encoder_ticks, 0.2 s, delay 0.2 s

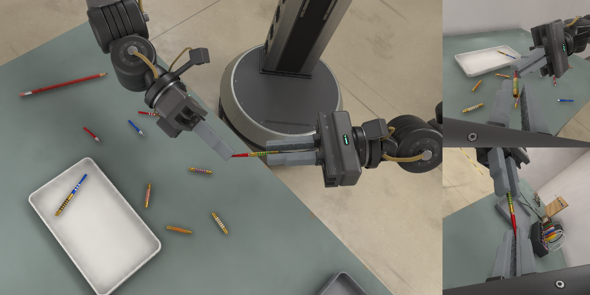R joints 83 69 -96 98 2 21 -160, 642 -325 125, 63 76 -13, 43 -20 88, 3. L joints 78 -12 -50 41 -52 13 38, 644 -249 141, 6 -97 -25, -100 -4 -8, 13. Torso joints 571. Camera 875 -381 636, -42 9 -90, -4 99 11
2998,2837,958,3162,2067,2291,230,3,2935,1912,1478,2513,1455,2196,2482,13,571

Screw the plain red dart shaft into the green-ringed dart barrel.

2961,2839,961,3173,2138,2269,184,0,2922,1889,1573,2474,1398,2139,2699,13,571
